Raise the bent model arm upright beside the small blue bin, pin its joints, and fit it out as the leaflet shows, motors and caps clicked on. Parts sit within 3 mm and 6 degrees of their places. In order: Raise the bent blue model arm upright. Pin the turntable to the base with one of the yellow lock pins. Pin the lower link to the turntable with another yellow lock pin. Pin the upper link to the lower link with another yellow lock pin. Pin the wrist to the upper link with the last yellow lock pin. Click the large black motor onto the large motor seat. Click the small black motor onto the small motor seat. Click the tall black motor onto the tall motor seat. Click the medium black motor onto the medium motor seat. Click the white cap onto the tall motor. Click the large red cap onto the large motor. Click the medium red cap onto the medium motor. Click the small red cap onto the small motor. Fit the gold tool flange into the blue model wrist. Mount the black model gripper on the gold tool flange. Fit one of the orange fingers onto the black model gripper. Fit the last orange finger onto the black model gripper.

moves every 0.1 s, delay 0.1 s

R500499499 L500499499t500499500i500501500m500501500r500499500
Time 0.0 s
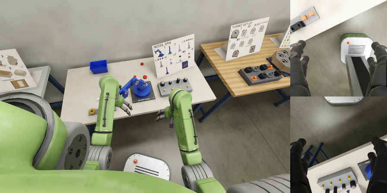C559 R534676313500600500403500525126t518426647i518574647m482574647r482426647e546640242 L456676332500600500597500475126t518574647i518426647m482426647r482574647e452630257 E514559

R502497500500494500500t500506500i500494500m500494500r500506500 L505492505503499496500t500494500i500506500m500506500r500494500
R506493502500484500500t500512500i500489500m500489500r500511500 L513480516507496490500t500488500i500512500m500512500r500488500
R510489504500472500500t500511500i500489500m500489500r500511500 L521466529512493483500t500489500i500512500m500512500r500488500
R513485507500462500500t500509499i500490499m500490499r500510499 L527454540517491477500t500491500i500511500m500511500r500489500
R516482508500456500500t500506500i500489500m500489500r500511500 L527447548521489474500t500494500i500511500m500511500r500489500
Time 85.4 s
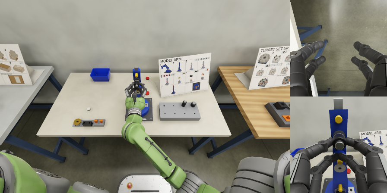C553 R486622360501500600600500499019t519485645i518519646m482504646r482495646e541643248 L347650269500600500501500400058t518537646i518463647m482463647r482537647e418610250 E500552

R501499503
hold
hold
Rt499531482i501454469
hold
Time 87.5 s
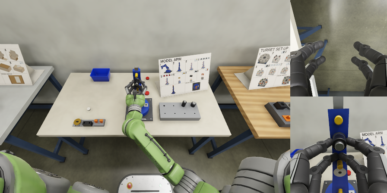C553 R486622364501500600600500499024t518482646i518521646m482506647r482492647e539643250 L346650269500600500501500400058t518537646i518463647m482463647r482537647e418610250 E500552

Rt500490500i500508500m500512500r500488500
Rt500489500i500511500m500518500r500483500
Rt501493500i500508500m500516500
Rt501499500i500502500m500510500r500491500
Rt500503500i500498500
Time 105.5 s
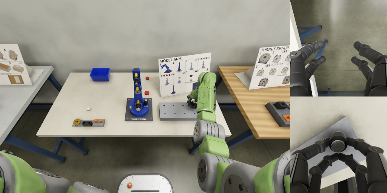C553 R581681370501600502587500450026t519479645i518520646m482503645r482495645e561622294 L346650268500600500501500400058t518537646i518463647m482463647r482537647e417610250 E500552

R442493480515493494500
R440494480516492494500
R440496480516492493500
R441497480516492494500
R442497480517492494500
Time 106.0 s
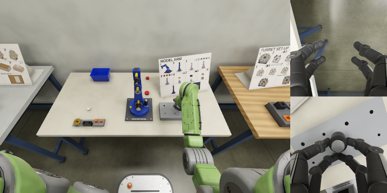C553 R557676363509596525592502461026t519479645i518520646m482503645r482495645e547636270 L346650268500600500501500400058t518537646i518463647m482463647r482537647e418610250 E500552

R443494480518492494500
R444489479522492494500
R446485478525491495500
R452481479528491495500
R458477480529491495500
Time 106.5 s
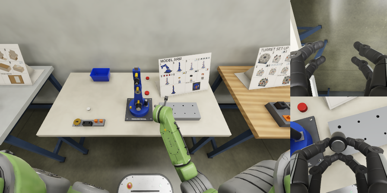C553 R524671352515577562597501476026t519479645i518520646m482503645r482495645e546642245 L346650269500600500501500400058t518537646i518463647m482463647r482537647e418610250 E500552

R462475482530491496500
R464474486531491496500
R464474492531491497500
R463476498529492497500
R463480509525493498500
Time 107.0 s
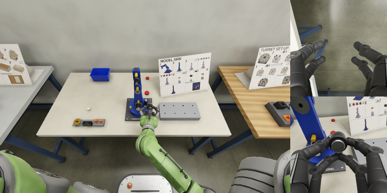C553 R503657346507533594600501492026t519479645i518520646m482503645r482495645e555644235 L346650269500600500501500400058t518537646i518463647m482463647r482537647e417610251 E500552

R466484519520495499500
R475489522514496500500
R485493520509498500500
R494497517505499500500
R499498515
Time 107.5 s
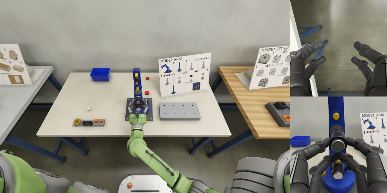C553 R487648354500501600600500500026t519479645i518520646m482503645r482495645e548647242 L347650269501600500501500400058t518537646i518463647m482463647r482537647e418610250 E500552

R501499509
hold
hold
hold
hold
R501499501
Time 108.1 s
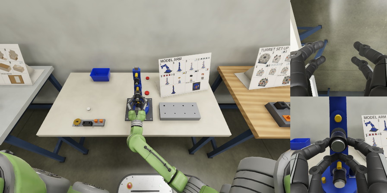C553 R487648358500500600600500500026t519479645i518520646m482503645r482495645e545647245 L347650269501600500501500400058t518537646i518463647m482463647r482537647e418610250 E500552

R501499502
R501499503499501500500
R501499503
R501498503500500500500
R501499503
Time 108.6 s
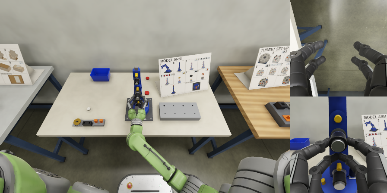C553 R487648360500501600600500500026t519479645i518520646m482503645r482495645e544647245 L347650269501600500501500400058t518537646i518463647m482463647r482537647e418610250 E500552

hold
hold
hold
R501500501
R501500504
R501500505
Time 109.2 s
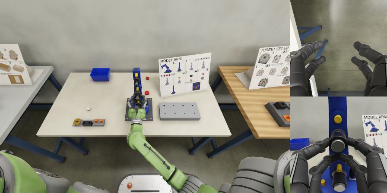C553 R487648361500500600600500500026t519479645i518520646m482503645r482495645e544647246 L346650269500600500501500400058t518537646i518463647m482463647r482537647e418610250 E500552

R501499505
R501499505
R501499505
hold
R501500504
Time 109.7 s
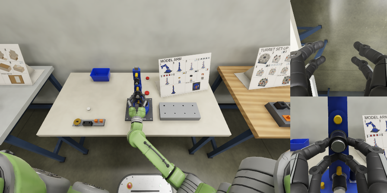C553 R487648364500500600600500500026t519479645i518520646m482503645r482495645e542647248 L347650269500600500501500400058t518537646i518463647m482463647r482537647e418610251 E500552

hold
hold
R501500502t500517493i500473488m500475485r500524486
R501500501t500499500i500499500m500499500r500501500
R501500501i500501500m500501500r500499500
Rt500499500i500501500m500501500r500499500
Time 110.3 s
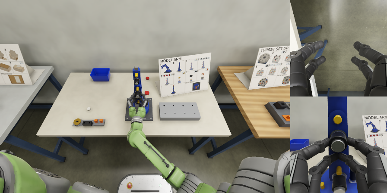C553 R487648363500500600600500500029t519477645i518522646m482505646r482493646e542647247 L346650269500600500501500400058t518537646i518463647m482463647r482537647e418610251 E500552

Rt500499500i500501500m500501499r500499499
Rt500498500i500502500m500502499r500499499
Rt500491500i500508500m500512500r500488500
Rt500489501i500510500m500520501r500480501
Rt500492501i500506500m500520501
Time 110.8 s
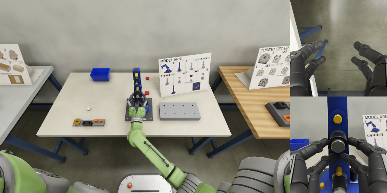C553 R487648363500500600600500500041t519471646i518527646m482512646r482486646e542647247 L347650269500600500501500400058t518537646i518463647m482463647r482537647e418610250 E500552

Rt500498501i500501500
Rt500502500i500498500m500507500r500495500
Rt500504500
R501499497t500504500
R501499489
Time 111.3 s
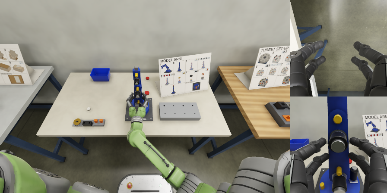C553 R487648363500500600600500500046t519468646i518530647m482529647r482471647e542647247 L347650269500600500501500400058t518537646i518463647m482463647r482537647e418610250 E500552

R501500480500501501500t500502500i500498500m500498500r500502500
R497503477497503503500t500503499i500495499m500495499r500505499
R493507479493506506500t500510497i500485496m500484496r500515496
R486512486487512512500t500502499i500496499m500496499r500504499
R480517494482517517500t500498501i500503501m500504501r500496501
